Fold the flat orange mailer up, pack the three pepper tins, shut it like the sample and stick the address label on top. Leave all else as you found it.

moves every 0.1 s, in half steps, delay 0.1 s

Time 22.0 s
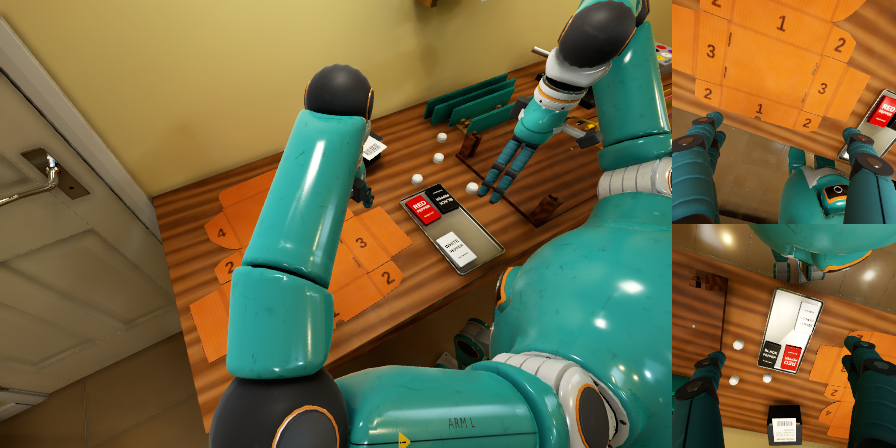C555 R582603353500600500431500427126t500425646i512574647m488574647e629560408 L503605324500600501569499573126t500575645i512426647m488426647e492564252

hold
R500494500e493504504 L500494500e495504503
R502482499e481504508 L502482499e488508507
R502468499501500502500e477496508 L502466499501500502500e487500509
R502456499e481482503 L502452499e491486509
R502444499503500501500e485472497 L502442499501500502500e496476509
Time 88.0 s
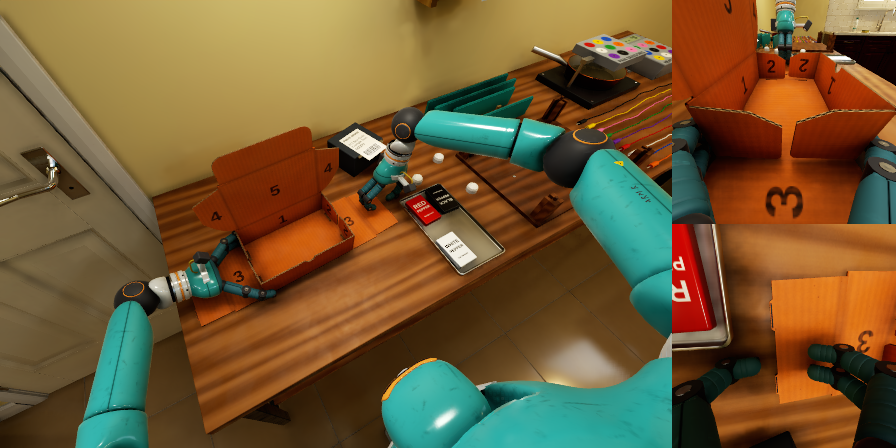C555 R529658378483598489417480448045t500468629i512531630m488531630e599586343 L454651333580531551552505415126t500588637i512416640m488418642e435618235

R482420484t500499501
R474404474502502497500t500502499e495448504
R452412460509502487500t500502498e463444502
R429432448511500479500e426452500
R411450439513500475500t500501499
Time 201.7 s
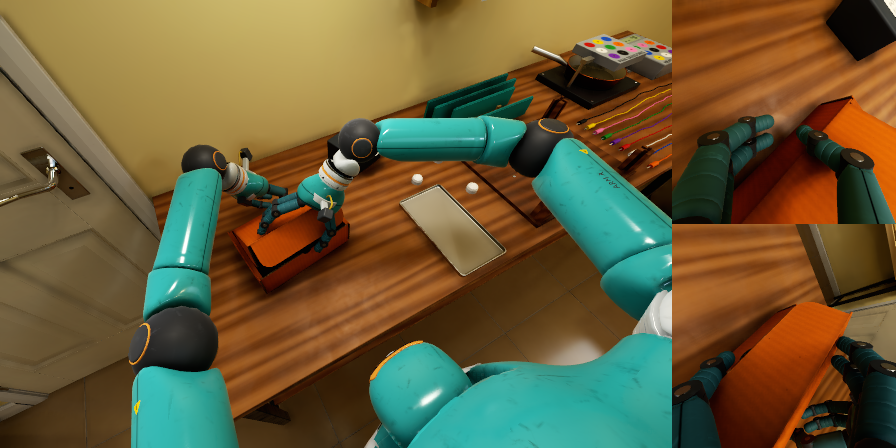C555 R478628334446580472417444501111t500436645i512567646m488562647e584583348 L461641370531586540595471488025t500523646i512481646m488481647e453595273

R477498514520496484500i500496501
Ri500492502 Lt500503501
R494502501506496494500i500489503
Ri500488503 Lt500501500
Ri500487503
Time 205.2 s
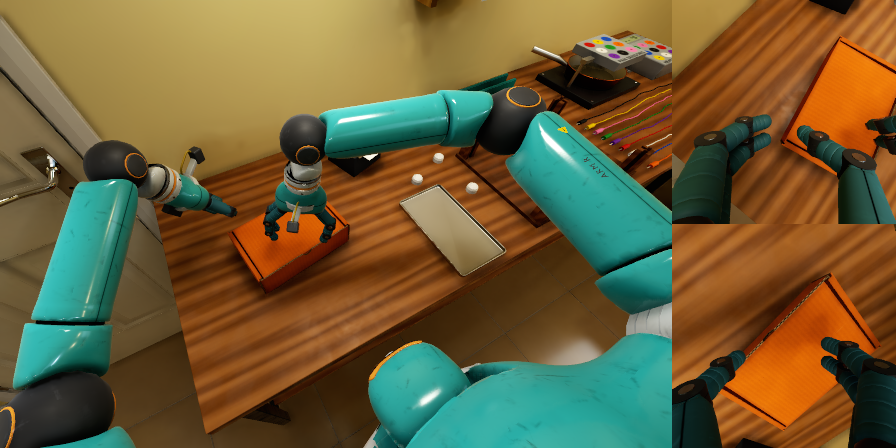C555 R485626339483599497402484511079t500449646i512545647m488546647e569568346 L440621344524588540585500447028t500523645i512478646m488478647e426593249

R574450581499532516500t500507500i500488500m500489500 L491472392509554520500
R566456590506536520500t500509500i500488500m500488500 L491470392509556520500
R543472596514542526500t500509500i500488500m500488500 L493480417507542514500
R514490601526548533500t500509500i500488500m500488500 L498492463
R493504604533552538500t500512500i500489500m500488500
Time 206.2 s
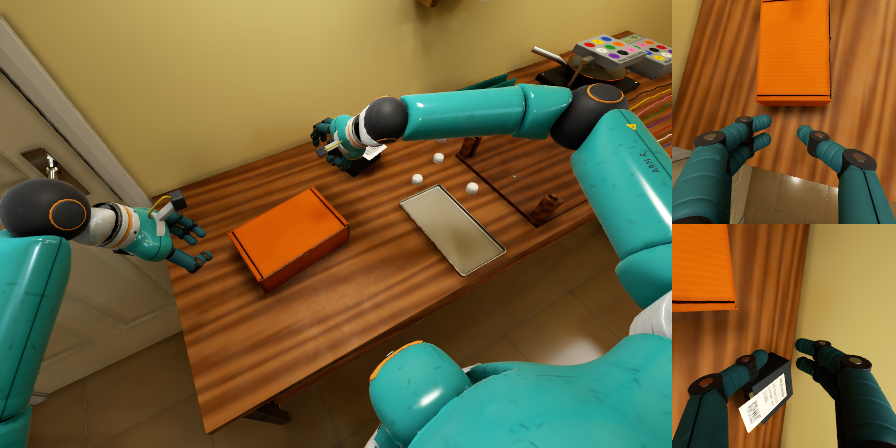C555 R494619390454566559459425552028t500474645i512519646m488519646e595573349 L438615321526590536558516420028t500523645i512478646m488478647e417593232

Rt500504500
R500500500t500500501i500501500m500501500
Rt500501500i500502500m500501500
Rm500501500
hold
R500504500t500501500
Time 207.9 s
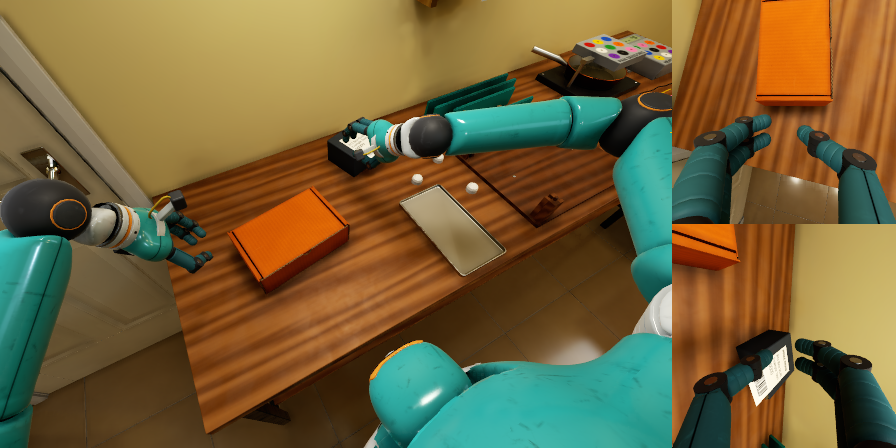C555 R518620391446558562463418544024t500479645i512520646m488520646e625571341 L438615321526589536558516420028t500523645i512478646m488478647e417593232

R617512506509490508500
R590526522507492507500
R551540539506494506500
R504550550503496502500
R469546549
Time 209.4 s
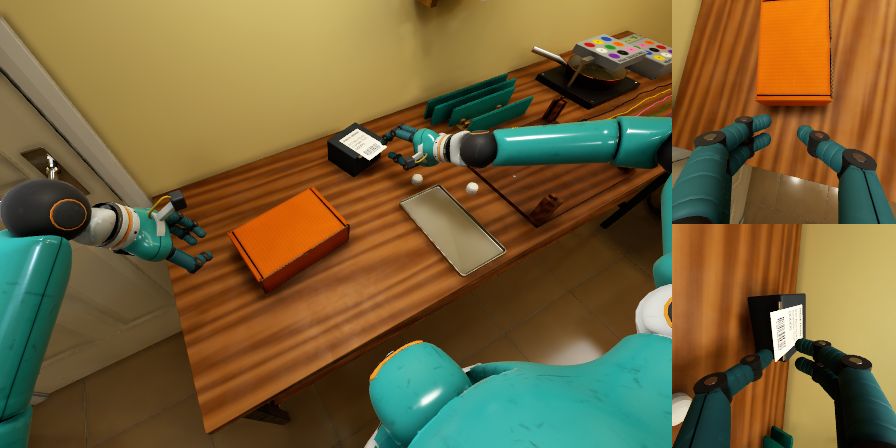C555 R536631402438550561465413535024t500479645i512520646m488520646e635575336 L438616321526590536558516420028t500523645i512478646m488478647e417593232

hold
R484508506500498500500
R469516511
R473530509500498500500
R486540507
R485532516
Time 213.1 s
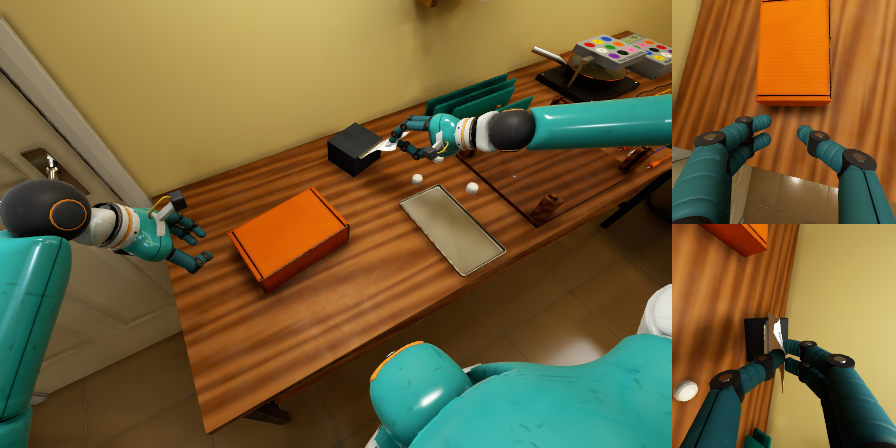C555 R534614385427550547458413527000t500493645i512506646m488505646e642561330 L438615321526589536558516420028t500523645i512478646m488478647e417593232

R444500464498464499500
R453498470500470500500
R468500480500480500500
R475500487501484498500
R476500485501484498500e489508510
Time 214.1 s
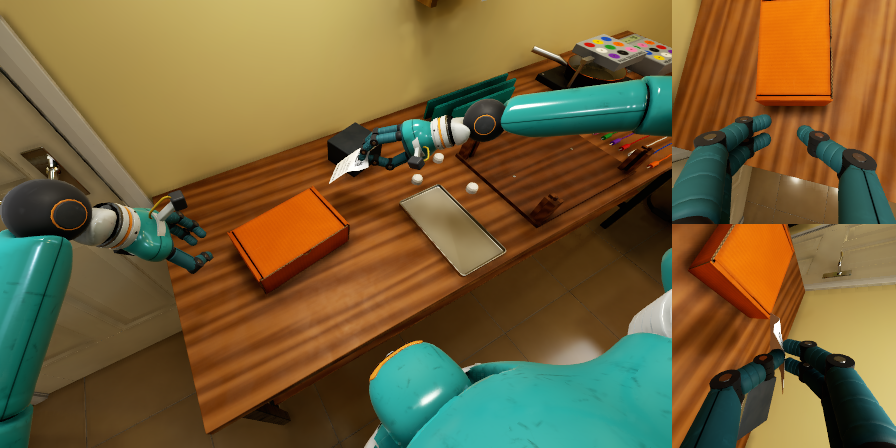C555 R515613373415550514450413507000t500493645i512506646m488505646e631562337 L438615321526590536558516420028t500523645i512478646m488478647e417593232

R415500448500448500500 L507506507502500497500
R408496444500444500500 L523516517507500493500
R406496443499442502500e401548536 L543528530513500487500
R408496444499444502500 L559536538520502484500
R411498446502446501500 L552530533519502486500
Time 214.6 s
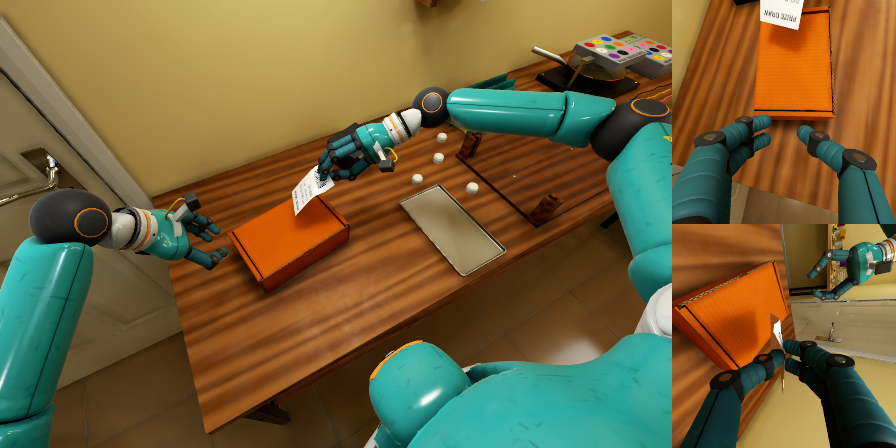C555 R491612357419550470453413483000t500493645i512506646m488505646e607577347 L446621327533583544559518421028t500523645i512478646m488478647e419600233

R418506450503450499500 L525516516
R435516461500462500500
R463534476500478500500e436520497 L500500500
R485536490500490500500
R497518498
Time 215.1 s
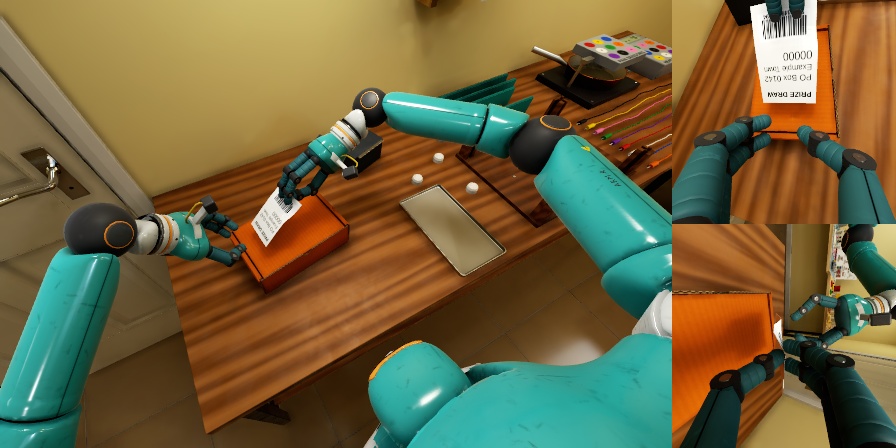C555 R477618348431550447461413470000t500493645i512506646m488505646e585584348 L450623330536580547559519422028t500523645i512478646m488478647e420603233

hold
hold
R501514503 L508504505
R504528505501500498500 L518510509
R514538511 L525514516
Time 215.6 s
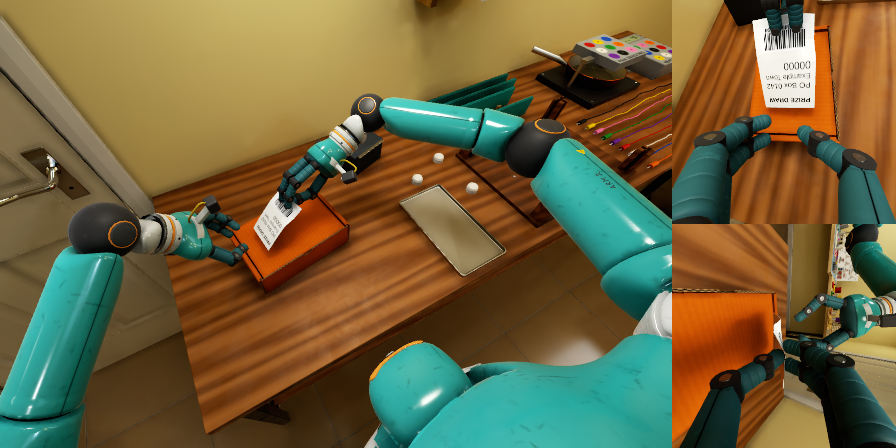C555 R477622348432550447460413469000t500493645i512506646m488505646e584586348 L452624331536581547559519422028t500523645i512478646m488478647e421604234

R523538517 L528514520
R521540518502502497500 L531518522e510504521
R518540516507502493500 L534520524
R512534510511500486500 L535522527
R508524505514500483500 L535522527
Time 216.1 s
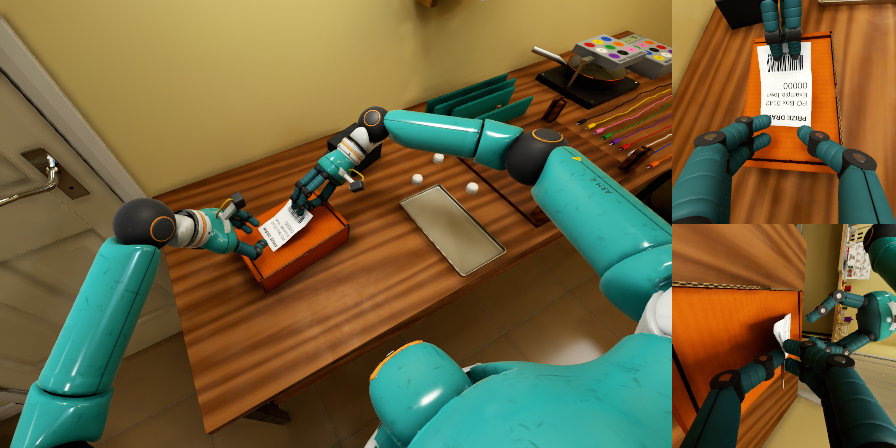C555 R482632353434556450455417466000t500493645i512506646m488505646e586589348 L460629337536581547559519422028t500523645i512478646m488478647e425606240

R503514502510500488500 L528522520
L517522511
L508520505
L502516501
L498512499
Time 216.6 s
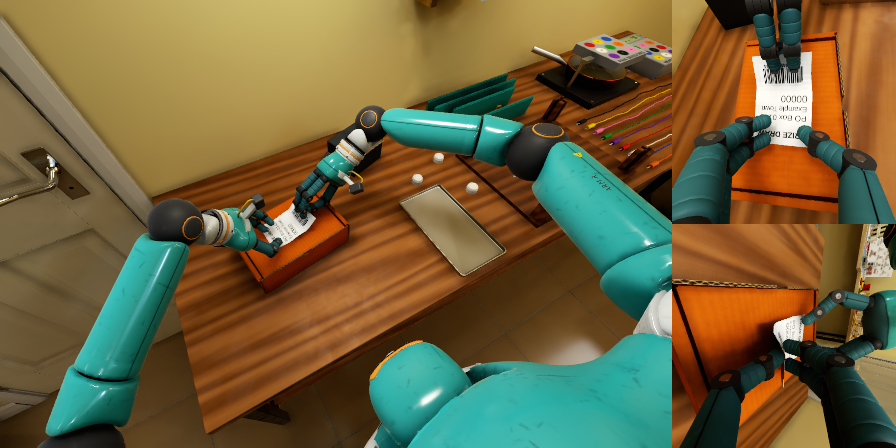C555 R483634353438562452451422462000t500493645i512506646m488505646e586587348 L464634340536581547559519422028t500523645i512478646m488478647e427608243

L500508500
L500506500
hold
hold
R500498500t500504498i500496498m500497499 L500504500500500500500t500501501
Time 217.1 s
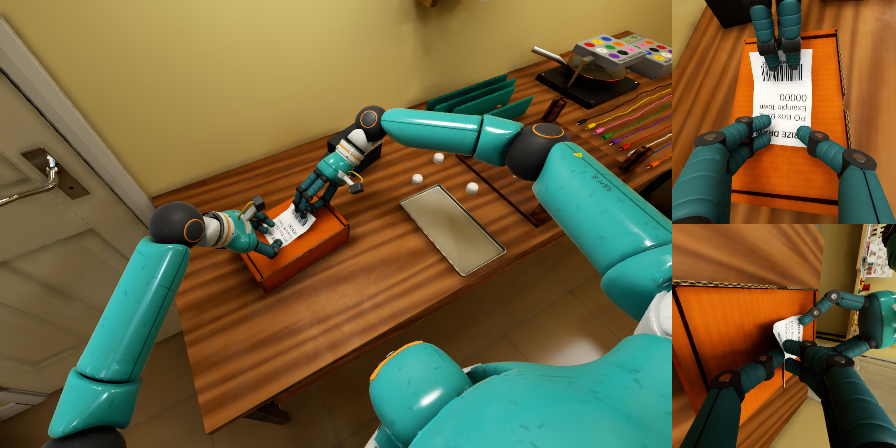C555 R483634353438562452451422462000t500493645i512506646m488505646e586587348 L465635340536580547559519422027t500522645i512478646m488478647e428609242

Rt500501500i500499500m500499500
Rt500499500i500501500m500501500
R498500499501500498500t500498500i500502500m500502500
R495500497509500487500t500496500i500504500m500504500e486470503 Lt500502501
R492496495518500476500t500495500i500505500m500505500
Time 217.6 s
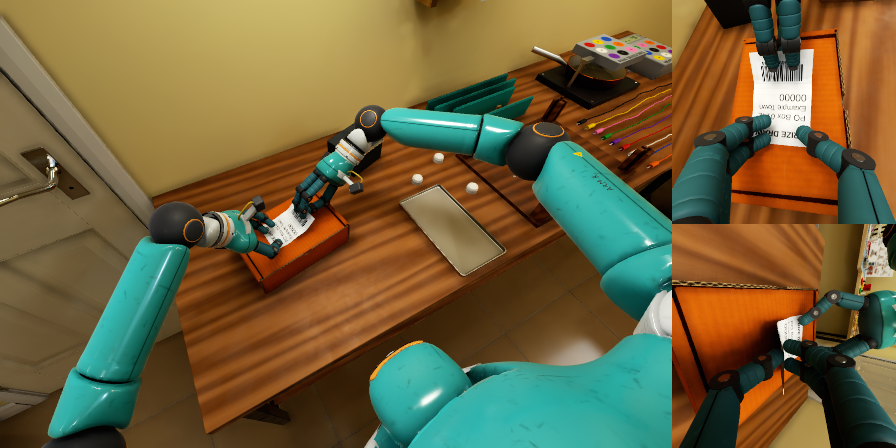C555 R483634353440565454448424460000t500490645i512508646m488508646e584585348 L465635340537580547559519422027t500522645i512478646m488478647e427609242

R492494495523500472500t500493500i500506500m500507500
R493496496522500469500t500493500 Lt500503501
R495498497522500469500t500494500
R495500497524500470500t500496501i500502501
R495502497524500470500m500501500e452452486
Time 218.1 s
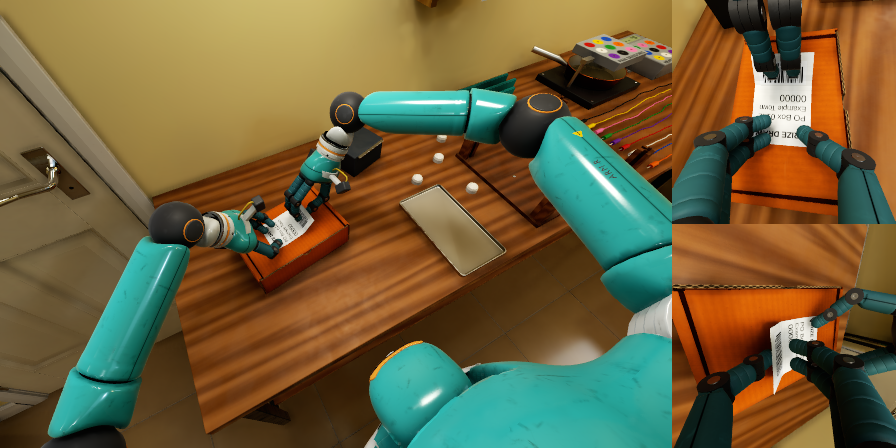C555 R481634352461587470431451447016t500481645i512514646m488514646e575572347 L465635340537580547559519422027t500523645i512478646m488478647e427609242

R495502497522500469500
R497502498522500469500
R498506496524500470500t500501500
R495504497523500472500t500502500 Lt500503501
R495506497521500471500t500502500
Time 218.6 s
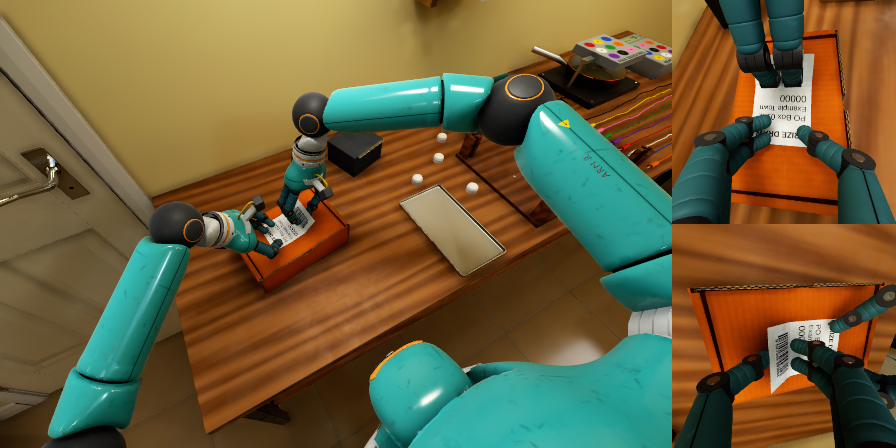C555 R481635352487599490422484440017t500481646i512515647m488515646e560563342 L465635340537580547559519422027t500523645i512478646m488478647e428609242

R495508497521500471500t500502500e439480468
R496508495522500473500
R498510496520500477500
R498512496516500479500t500502500
R495510497509500487500
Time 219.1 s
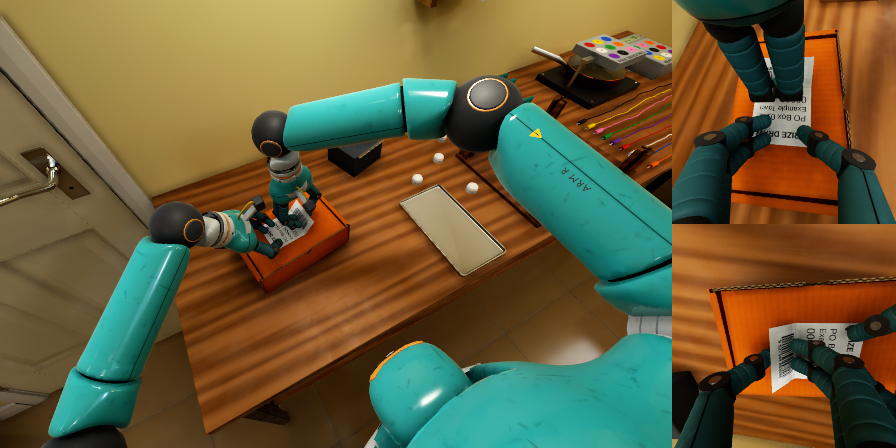C555 R481637352511599509421514440016t500481646i512515647m488515646e546560334 L465635340537580547559519422028t500523646i512478646m488478647e427609242

hold
R498506496500500500500t500504499
Rt500505499 Lt500504501
hold
Rt500500498i500505499m500505500
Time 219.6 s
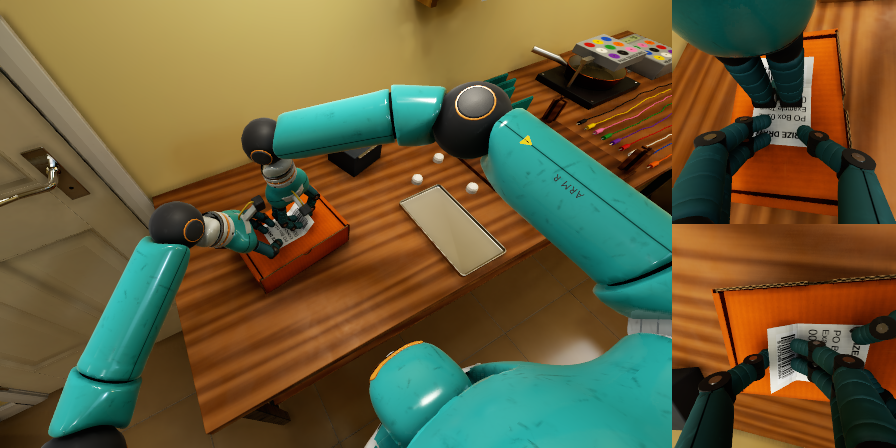C555 R481637352513599511422517440016t500482646i512515647m488515646e544560333 L465635340537580547559519422028t500523646i512478646m488478647e427609242

R498508499496500502500t500490498i500515499m500513500
R502508501495500504500t500487499i500514500
R507504504t500487500i500509501m500511501
R510502506t500487501i500508502m500511502
R509502508t500488500i500509501m500512502
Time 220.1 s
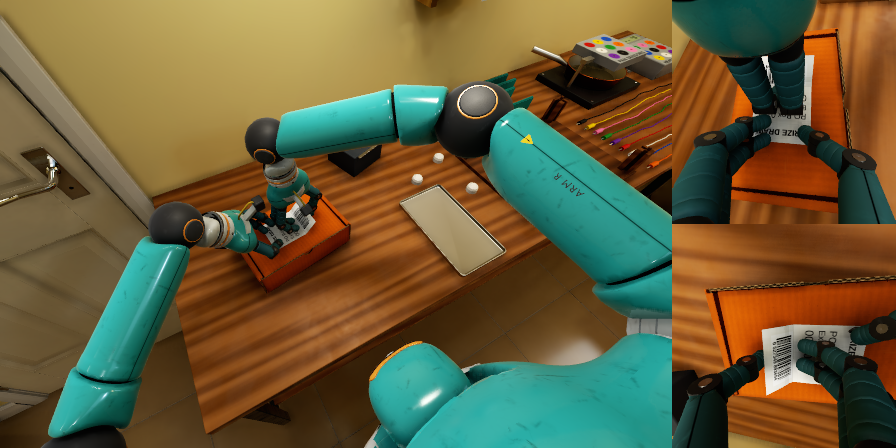C555 R481638352512599509421515440035t500471645i512524646m488523645e546561334 L465635340537580547559519422029t500524646i512478646m488478647e427609242

R507504507t500496501i500508502m500511502
R506504506t500503501i500506501 Lt500502500
R504504505t500505501m500507502
R502506504t500504500
Ri500501501 L497504501
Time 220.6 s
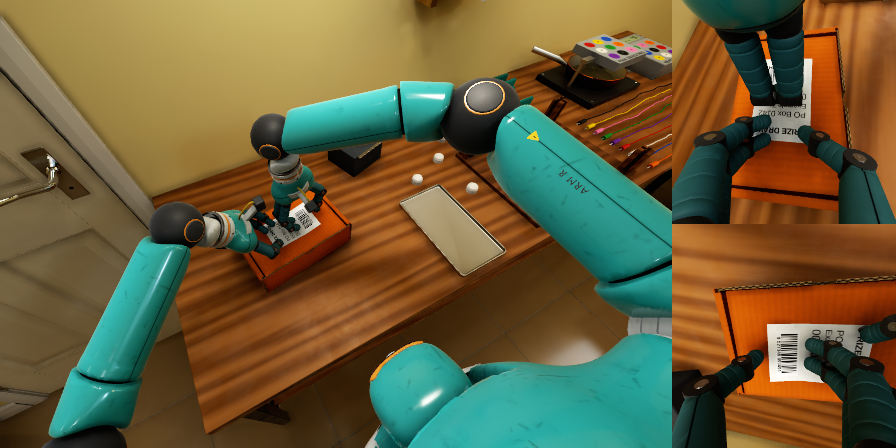C555 R483637353511599509421514440044t500470646i512531647m488530646e547560335 L465635340537580547559519422029t500524645i512478646m488478647e427609242

hold
Ri500499500m500503501
R502508504500500500500 L498504499499500502500t500501501
R516508512498500503500i500498500 L497506501493500507500
R531508522497502505500i500498500m500502501 L497508501484500514500
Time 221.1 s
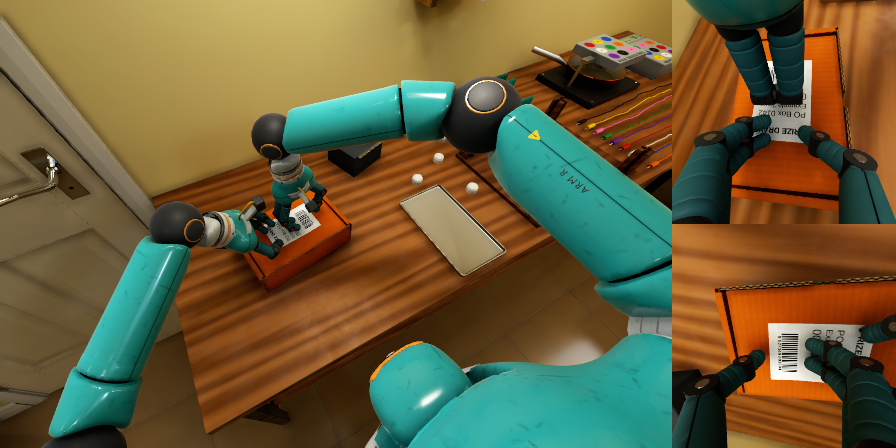C555 R484637353510599508421513440044t500471645i512531647m488532647e549560336 L465635340535581546559519421028t500524645i512478646m488478647e428608243

R538510529494502506500i500498500m500499501 L496508500478498519500
R535508527493500507500i500498500m500497501 L494510498474496522500
R530500524492500509500m500495501e545496519 L497510501473496523500
R530488524489500510500m500493500e546490517 L505512508473496523500
R542464534493500507500m500494499 L520512517472496525500
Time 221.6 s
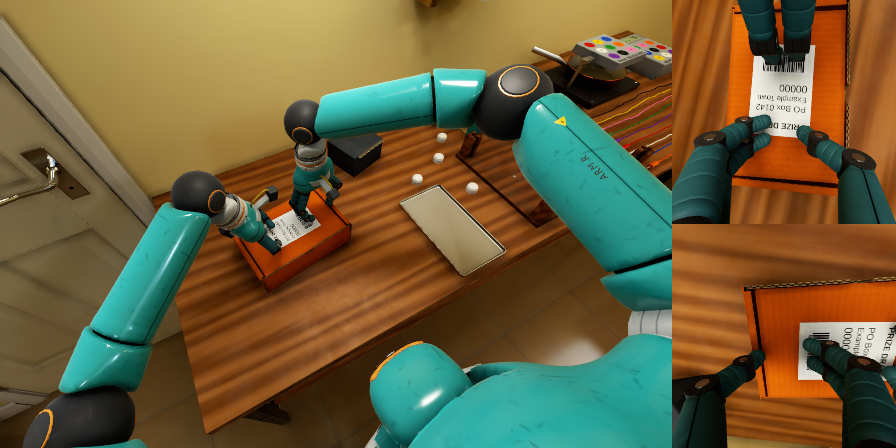C555 R492636360501600502420502440042t500471645i512528647m488531648e562559342 L465635340519594528559512420027t500523645i512478646m488478647e432599255

R560448543498502503500m500497499 L532512528473496523500
R566438545498512506500m500499499 L542512534474496522500
R565442539496524510500 L548512536478498519500
R559448530497530512500 L551512535483500515500t500503501
R553454522496534514500e577472499 L551512535488500511500
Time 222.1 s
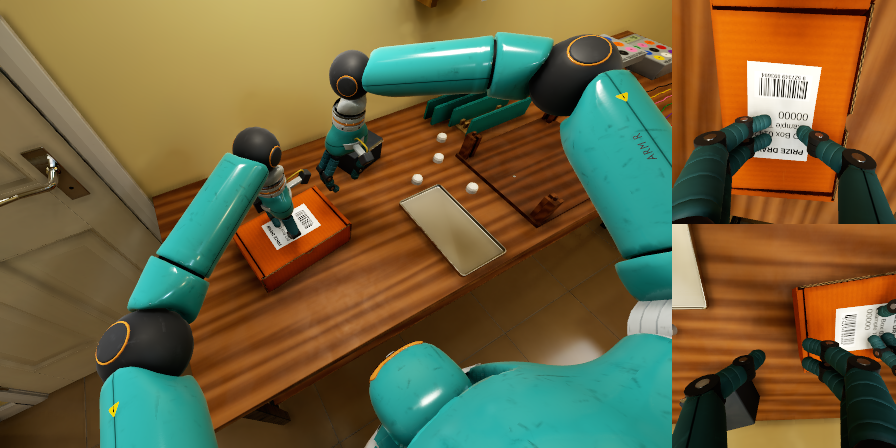C555 R508621370494600500412495452040t500471645i512528647m488528647e581552345 L474636348501600506559505419027t500522645i512478646m488479646e451589274

R551454521495536516500e574472495 L550512537493498507500
R546458520496532514500 L545510533m500498501
R529478514497520508500 L529512521t500503502i500499501m500499501
R508492505 Li500499501
hold
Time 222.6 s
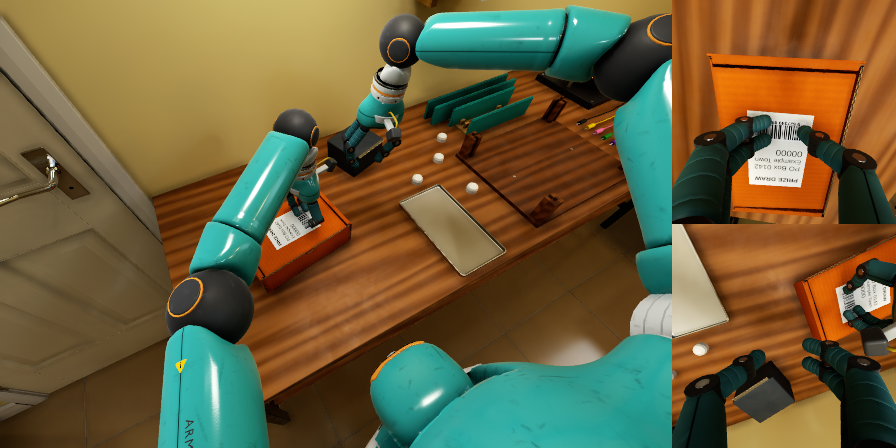C555 R518613373484599500405485473040t500471645i512528647m488528647e595547344 L483636354498600503559504420028t500523646i512478646m488479647e465585280

R497500501500500500500 L502512501
hold
R502498504499502502500t500496500i500504500m500505500 L502508501t500506500i500495500m500495500
R521482511498514506500t500488500i500513500m500513500 L500486500t500516500i500485500m500484500
R537468516498526511500t500486500i500514500m500514500 L495462497502504501500t500528499i500474499m500474499
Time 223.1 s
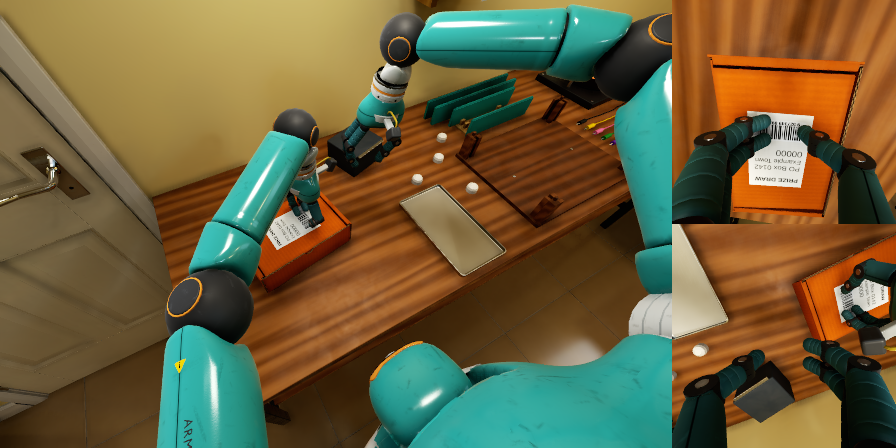C555 R519612374482598500404483478049t500466645i512532647m488532647e598547344 L483635354498600503559503420038t500529646i512473647m488474647e465585281

R530472509499520509500 L473444478504518500500t500519499i500481499m500480499
R511492502498508503500 L449448453506532502500t500507500i500491500m500491500e412488460
R498504499 L425460436506542502500t500499500i500499500m500499500
L418466431506546502500t500497500
Rm500501500 L418466431507548500500
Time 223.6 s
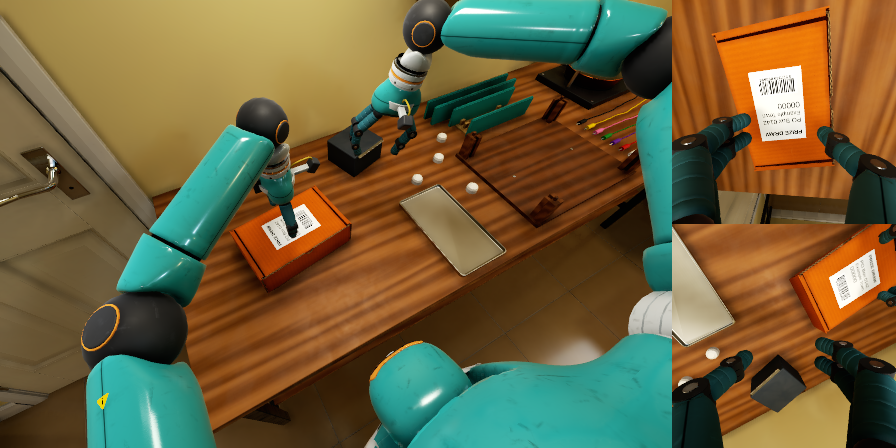C555 R522608375478598501403479487069t500456645i512542647m488542647e603546343 L468622342498599510533510406072t500545646i512456646m488456646e443583269

L421466431506548502500t500499500
L418466428506548502500
L419468429506548502500
L416466430506548502500
L418466431506548502500
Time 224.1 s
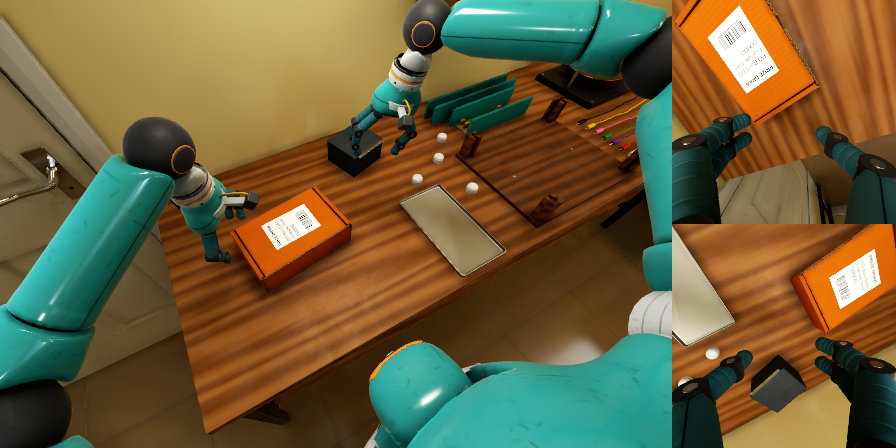C555 R522608375478598501403479487069t500456645i512542647m488543647e603546343 L447612323502598518489518402071t500544645i512456646m488456646e422581247

L419466429508548503500
L425470435506546502500
L452482460504528500500
hold
hold
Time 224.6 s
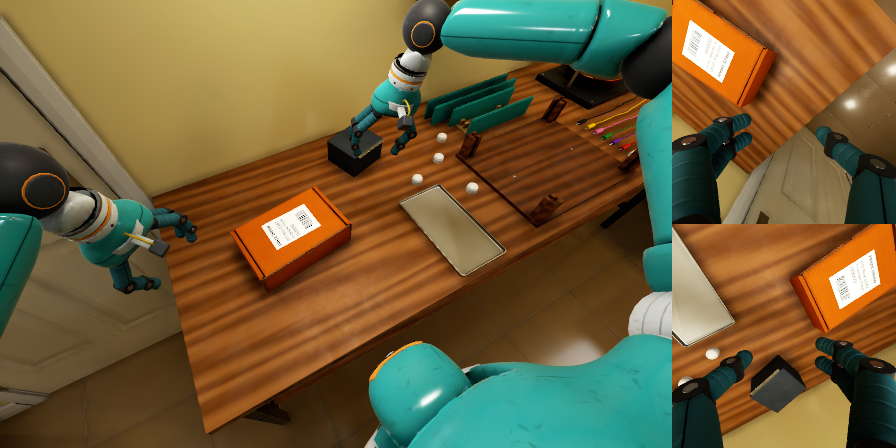C555 R522608375478598501403479487069t500456645i512542647m488543647e603546343 L432606310506597522460523411071t500544645i512456646m488456646e415580230

L501500503
hold
hold
hold
hold
L502502501500502500500
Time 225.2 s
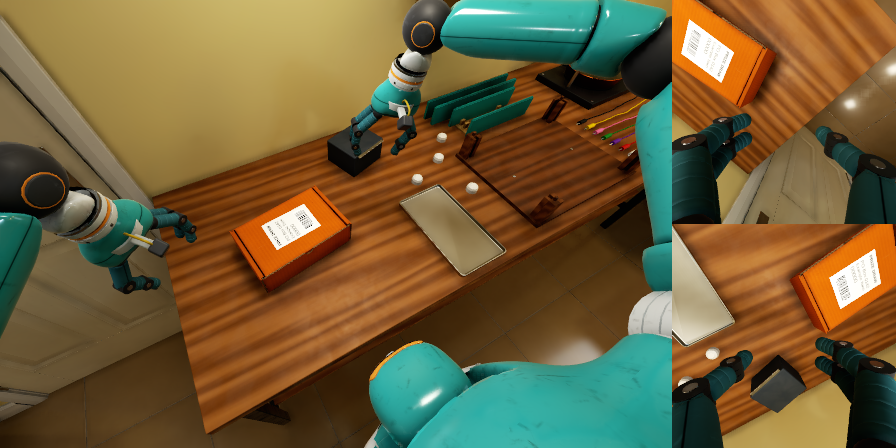C555 R523608375478598501403479487069t500456645i512542647m488543647e603546343 L432606310506597522460522411071t500544645i512456646m488456646e415580231

hold
hold
hold
hold
hold
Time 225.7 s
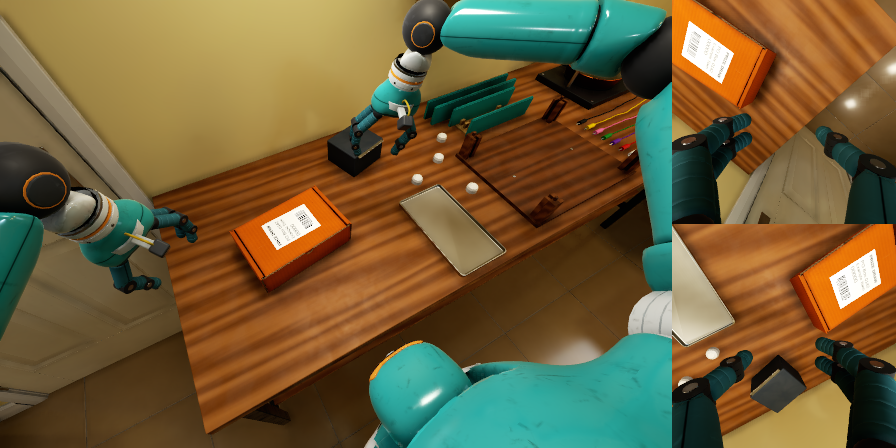C555 R523608375478598501403479487069t500456645i512542647m488543647e603546343 L432606310506597522459522411071t500544645i512456646m488456646e415580231

hold
hold
hold
hold
hold
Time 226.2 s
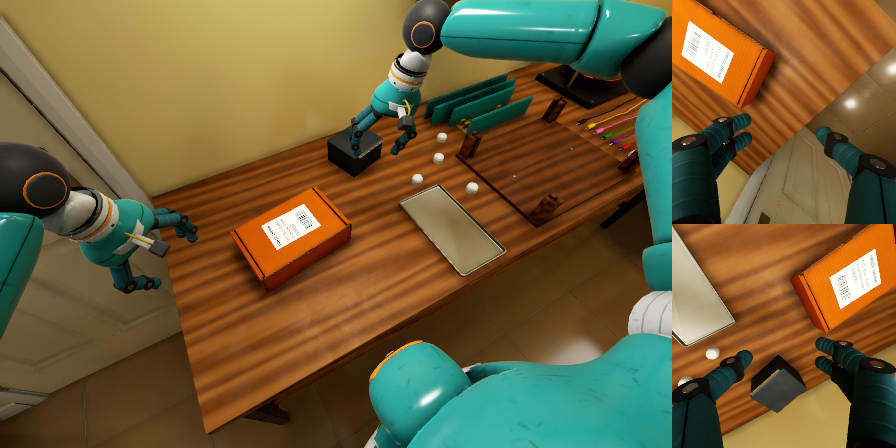C555 R523608375478598501403479487069t500456645i512542647m488543647e603546343 L432606310506597522459522411071t500544645i512456646m488456646e415580231

done
